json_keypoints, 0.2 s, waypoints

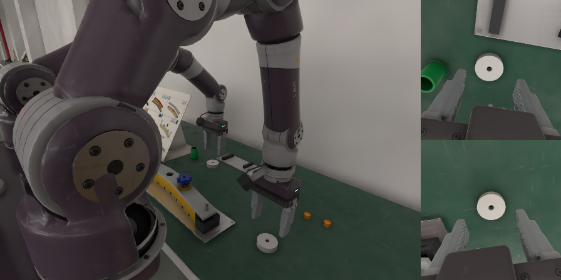R 419 -181 74, 0 0 -100, -1 -100 0, 68. L 604 212 73, -2 -1 -100, -1 -100 1, 68. Base. Camera 8 -414 453, 63 69 -37, 74 -67 2
{"right": {"points": [418.8, -180.7, 194.2, 418.9, -137.1, 74.1, 418.2, -224.8, 74.3]}, "left": {"points": [605.6, 213.0, 193.5, 603.3, 167.7, 74.0, 604.2, 255.4, 73.0]}, "base": [0.0, 0.0, 0.000]}

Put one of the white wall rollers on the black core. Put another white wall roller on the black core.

{"right": {"points": [419.3, -180.8, 194.8, 419.0, -137.0, 74.8, 418.7, -224.7, 74.9]}, "left": {"points": [606.0, 213.3, 193.9, 604.4, 168.6, 74.2, 604.9, 256.3, 73.6]}, "base": [0.0, -0.2, 0.000]}
